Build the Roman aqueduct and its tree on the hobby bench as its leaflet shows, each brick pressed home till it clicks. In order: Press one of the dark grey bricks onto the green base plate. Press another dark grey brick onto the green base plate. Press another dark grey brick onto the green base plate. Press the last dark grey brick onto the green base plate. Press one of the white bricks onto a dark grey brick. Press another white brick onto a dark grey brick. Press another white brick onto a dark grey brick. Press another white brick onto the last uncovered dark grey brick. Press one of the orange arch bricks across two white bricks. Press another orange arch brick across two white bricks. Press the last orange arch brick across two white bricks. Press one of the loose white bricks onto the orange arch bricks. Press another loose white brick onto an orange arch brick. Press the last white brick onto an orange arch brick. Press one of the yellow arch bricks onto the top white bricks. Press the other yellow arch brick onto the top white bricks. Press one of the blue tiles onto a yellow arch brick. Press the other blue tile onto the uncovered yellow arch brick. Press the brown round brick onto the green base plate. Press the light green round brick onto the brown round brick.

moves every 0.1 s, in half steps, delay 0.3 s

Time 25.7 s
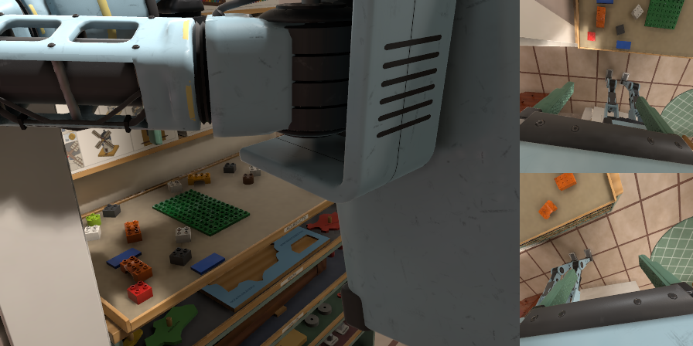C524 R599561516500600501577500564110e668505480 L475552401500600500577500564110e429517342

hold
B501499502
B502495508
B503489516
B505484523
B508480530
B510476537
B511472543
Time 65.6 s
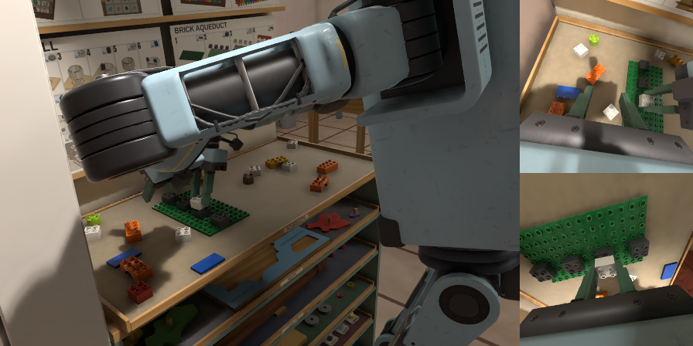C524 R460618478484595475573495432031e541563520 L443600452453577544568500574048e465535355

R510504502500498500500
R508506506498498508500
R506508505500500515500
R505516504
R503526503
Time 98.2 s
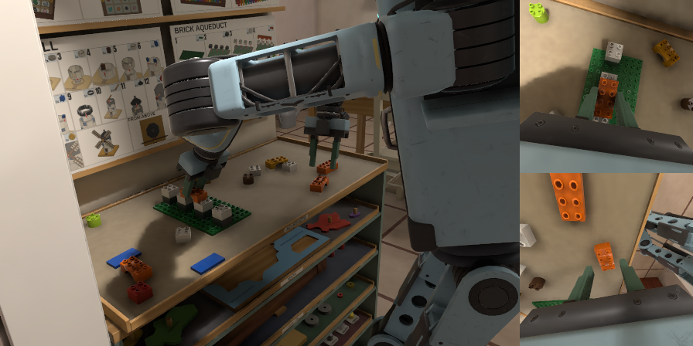C524 R538615519485594470590500455047e600533582 L455614484461586533565501576031e480538395

R497520492
hold
hold
R500500500500500500460 L500500500500500500516
R500500500500500500460
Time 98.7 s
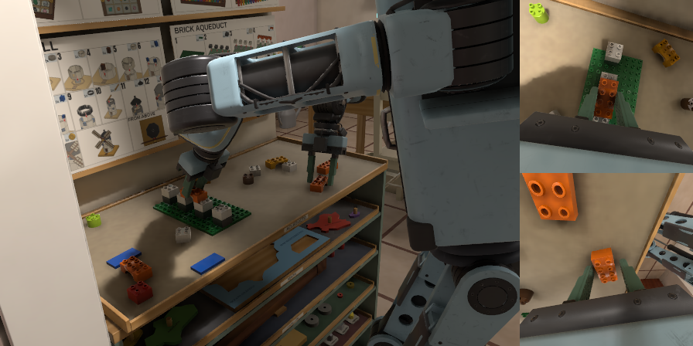C524 R536626515485594470590500455047e594541580 L455614484461586533566501576031e480537395

R500500500500500500460
hold
R500496500 L500498500
R499476502 L500478500
R493454501500498500500 L497456492
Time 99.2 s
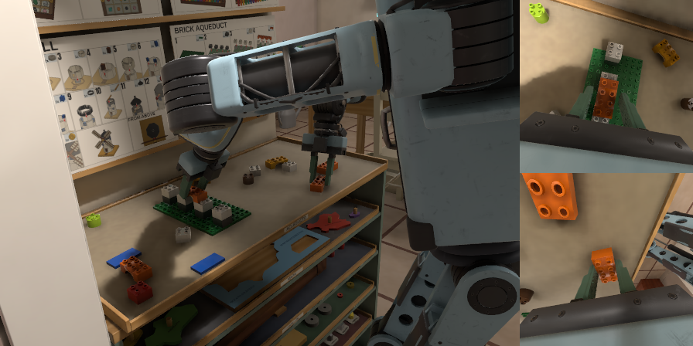C524 R536625515484594470590500455031e594541580 L455614484461586533565501576047e480537395

R471446487502488501500e474490504 L489454462
R452452471504476500500 L481470427e484468429
R442464463505468498500 L476492410499502497500e488478415
R442478463505466498500 L475506407e496490412
R444488463505466498500 L475520405498502499500e502498415
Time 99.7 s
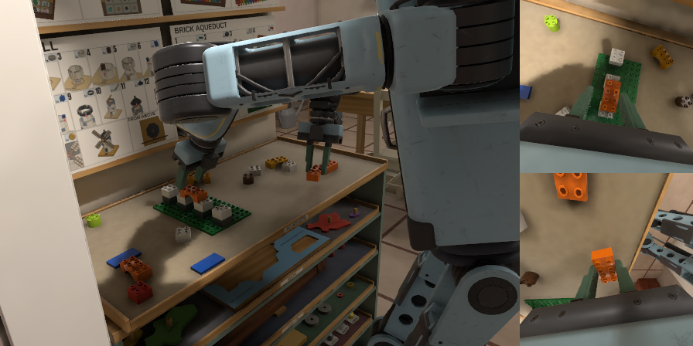C524 R532616513486594470592502461031e593538581 L454606478461586533565501576047e478532391

R444490463504466500500 L475518407500504500500e505498417
R445492462504464500500 L475520407e511498419
R445494462503464499500 L475522405e514500421
R444494463503464499500 L475520407499502497500e516498426
R446494464501466498500 L476524408e518498431
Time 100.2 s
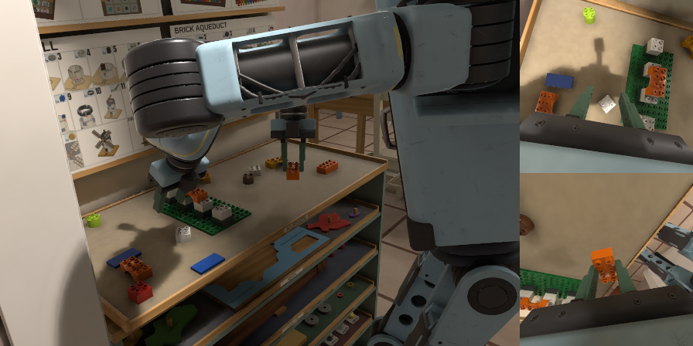C524 R516611503497596472600501493031e571545576 L447608452462586533567501574047e477529367

R445492462500466500500 L476518414500502500500e522496438
R447492462500464500500 L480516423e522496448
R447494462498464499500 L486514441
R444494463497466497500 L490510460
R444492463496466498500 L495504482
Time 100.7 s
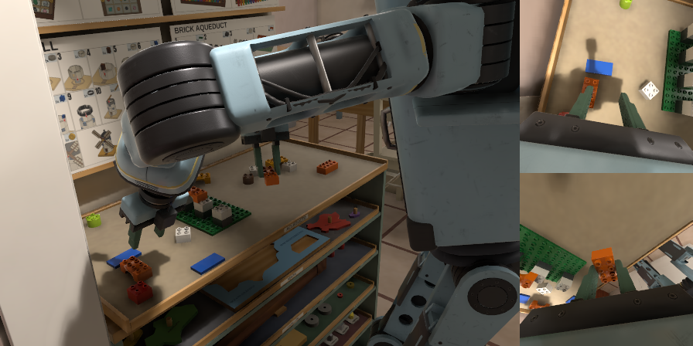C524 R501608492507596474596500527031e549548566 L440614427464587534569500573047e482528347

R444492463496464498500
R444494463496464498500
R443496461496466498500
R440498459496472498500
R438504458496478500500
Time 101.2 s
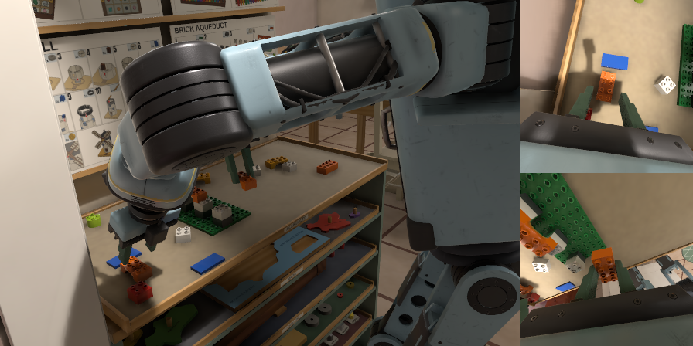C524 R486606482519595476581499559031e532548550 L439615420464587534569500573047e485528341

R454514470497488501500
R476522485 L500500500
R491516496
R498506499
hold
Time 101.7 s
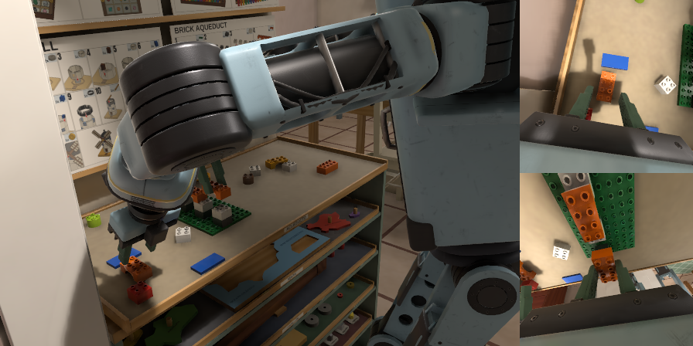C524 R471608472525594477567500574031e520547531 L439616420464587534569500573047e485528341

hold
R500500500
hold
R497504503498498504500
R491512509498496510500
R491514509498498510500
R496510505
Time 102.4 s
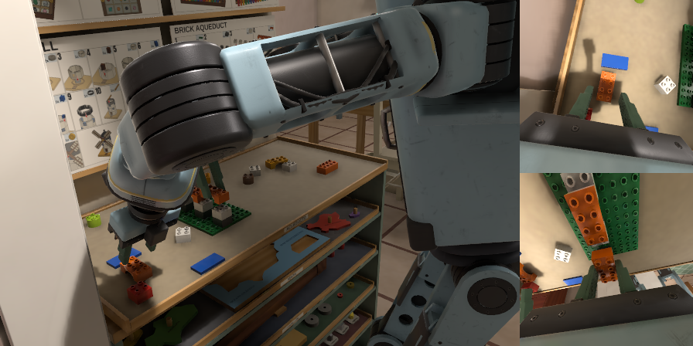C524 R471609472525594477568500574031e519548529 L439615420464587534569500573047e485528341

R499510502
R500512500
R497510501
R494504504
R491504505
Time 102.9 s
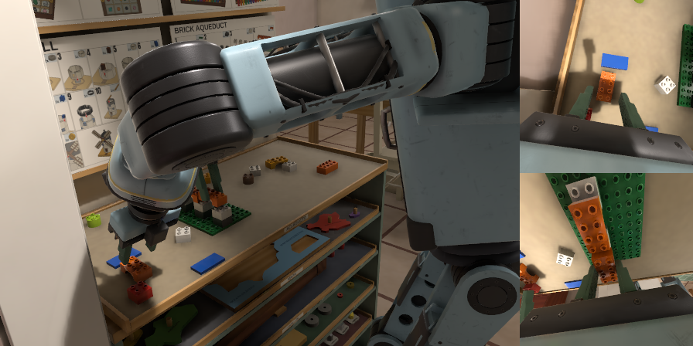C524 R469612473520595476566505575031e520549531 L439615420464587534569500573047e485528341

R492504498
R491504496503500499500
R494506495503500493500
R497510497504500491500
R499522497503500495500
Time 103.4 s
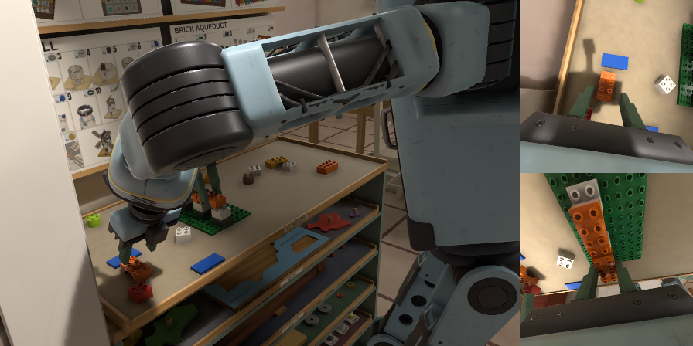C524 R468613473521595476566505575031e520549529 L439616420464587534569500573047e485528341

R499526497
R499522497
hold
hold
hold
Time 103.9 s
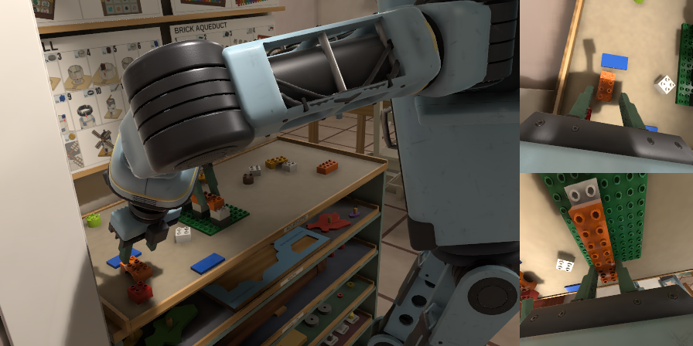C524 R467614473526594478567499575031e518549524 L439615420464587534569500573047e485528341

R500512500 L486522511
R500502500 L476544520500498500500
R500500500 L478546519
R500500500500500500500 L484530515
L492516507
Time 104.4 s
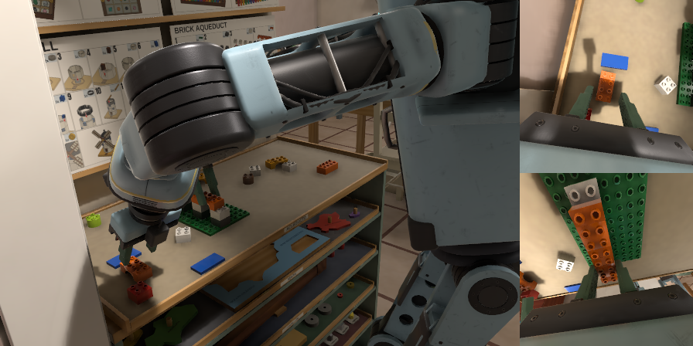C524 R467614473526594478567499575031e518549524 L438618421464587534569500573047e485530343

L497506501
hold
R500500500500500500516 L502502501500500500460
L502502501500500500460
L500500500500500500460
